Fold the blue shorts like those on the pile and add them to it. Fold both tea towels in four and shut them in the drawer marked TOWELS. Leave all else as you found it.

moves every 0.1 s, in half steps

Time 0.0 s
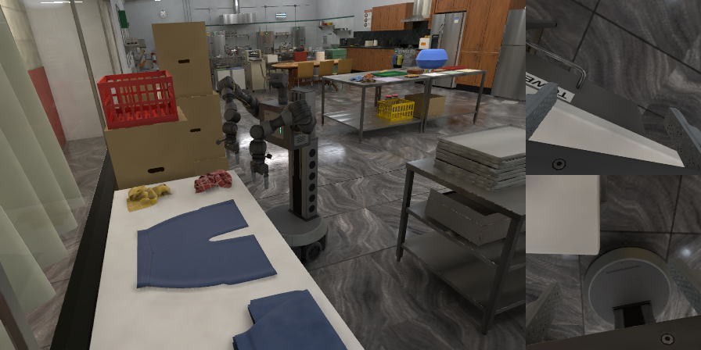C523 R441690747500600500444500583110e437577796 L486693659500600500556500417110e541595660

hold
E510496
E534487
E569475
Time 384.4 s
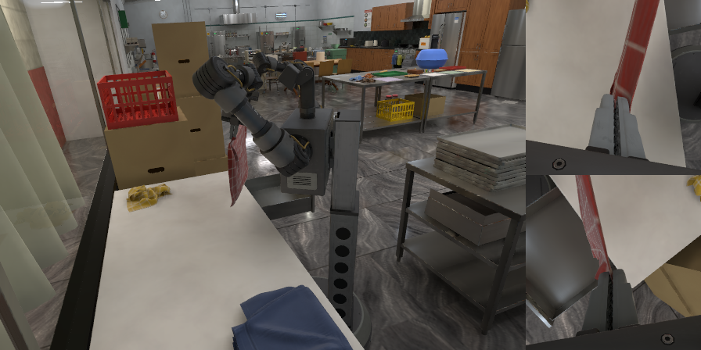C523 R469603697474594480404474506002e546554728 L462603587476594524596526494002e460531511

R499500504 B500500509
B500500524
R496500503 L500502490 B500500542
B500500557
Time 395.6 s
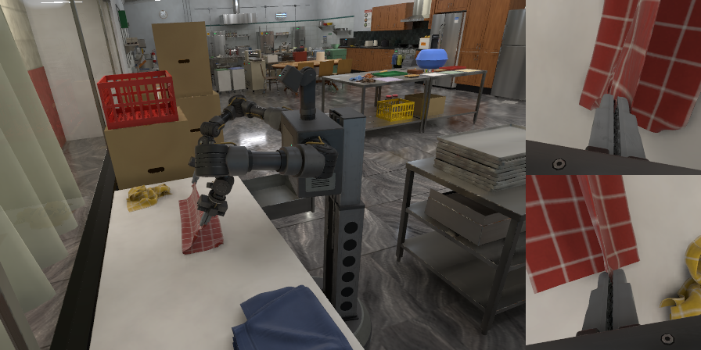C523 R400680644462586468415453476002e462594711 L429680539450586508585547524002e455588482

R554556515495502515500 L551558511495502513500
R550556514495502515500 L547558510495500513500
R544552515497502514500 L541554508496500511500e473540592
R536548512498502512500 L535548507496500511500e479528604
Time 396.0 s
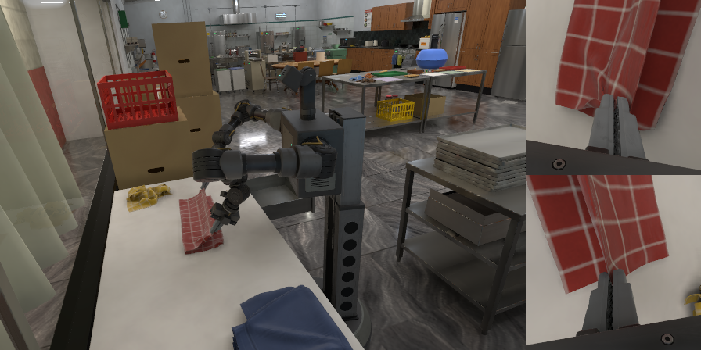C523 R410690647453582466419445478002e470603718 L438690542443582507581555522002e450597495

R527538508498500508500e529542520 L527538506e485514595
R521530506499500506500e523536515 L522528504497500504500e491510576
R513520505e516524510 L514518501498500502500e497510544
R507512504500500502512 L508512500498500502511e498510530
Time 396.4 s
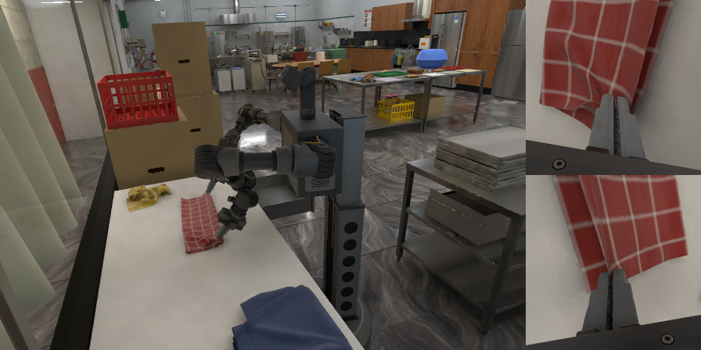C523 R414696648450579465422442479002e474609721 L442696543439579506579558521002e448599510

R502506500 L503506496e499504516
hold
hold
R502500498500500500510 L502500500500500500510
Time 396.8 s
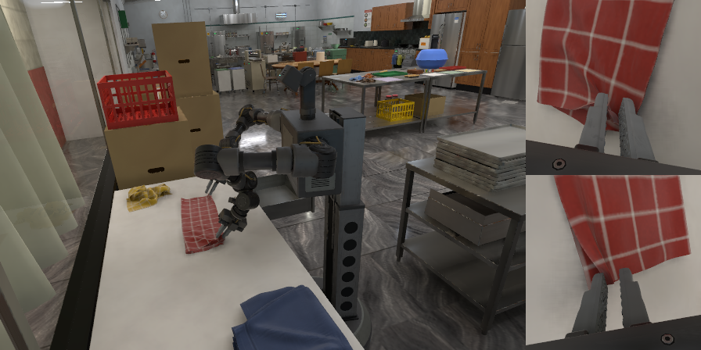C523 R414697648450579465422441479014e474610722 L442697543439579505578559521013e448600512

hold
hold
hold
R502500500 L502500500
R517494508 L518494504500500498500e500484539
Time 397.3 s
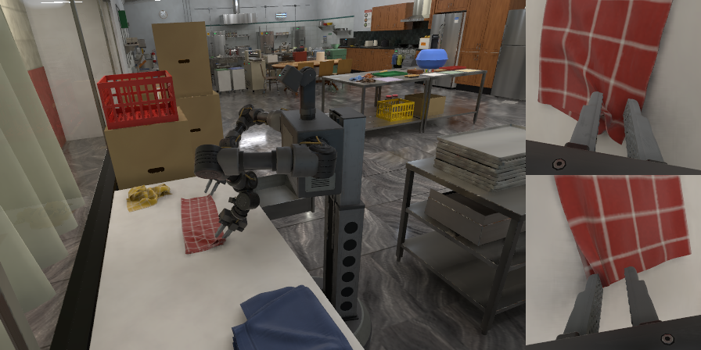C523 R415697648450579465422441479024e475610722 L443697543439579505578559521023e448600512

R534486515500500498500 L535486507501500496500e504468578
R543476519501500496500 L543476511501500496500e510456592
R538470514501500494504 L538470512501500494505
R528464504503500486500 L529466510502500488500
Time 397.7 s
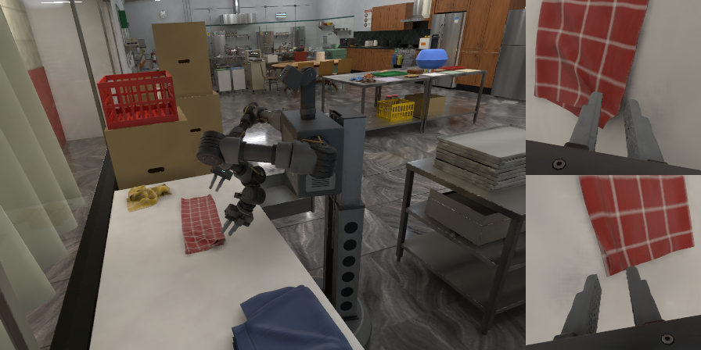C523 R422692652452581465420444479028e481608726 L450692545442581506580556521029e450593526

R518458493506500479506 L521460508504500478510
R515448489508500471500 L514450509508498471500
R515438489511500468504 L512440513509500467504
R514436493508500469500 L509436518508502469500
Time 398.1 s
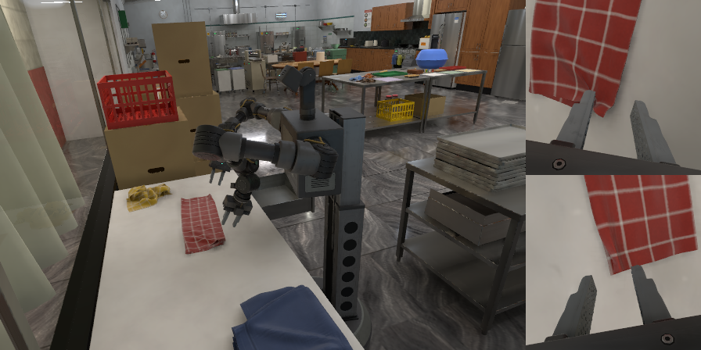C523 R425682650468590470411461476038e476600723 L453682547458590509589539524038e451581508

R513442495508500473500 L506440520508502473500
R509454496506500479500 L503450515506500479500
R507464497505500485500e480460478 L500464510505500485500
R502480498e490476488 L499480504
